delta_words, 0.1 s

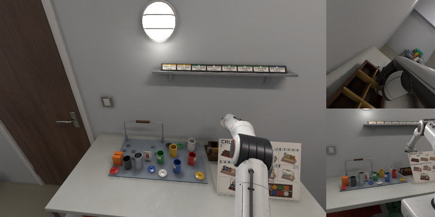R 533 724 686, 4 100 -1, 100 -4 0, 0, tips 21 56 176, 33 77 178, 9 76 178, -14 61 80, -31 59 72. Base. Camera 785, 0 49 87, 100 0 0

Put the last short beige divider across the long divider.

R down 7 tipaway 0t502516494i498491497m499492496r500500500l501500500 B500500500
